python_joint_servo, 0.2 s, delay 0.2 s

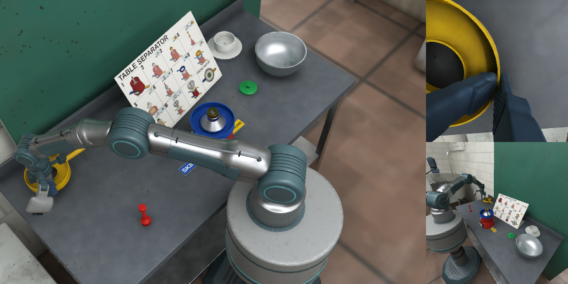R joints -19 72 50 1 56 -34, 735 243 37, 2 1 -100, -79 61 0, 2. Torso joints 223. Base. Camera -122 645 1442, 28 -49 -82, -87 -49 0
arm.servo_j([-0.329, 1.259, 0.876, 0.011, 0.982, -0.592])
arm.gripper.move(0.002)
torso.move(0.223)
base.move(0.000, 0.000, 0.000)

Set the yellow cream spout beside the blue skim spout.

arm.servo_j([-0.284, 0.992, 1.302, 0.007, 0.833, -0.636])
arm.gripper.move(0.000)
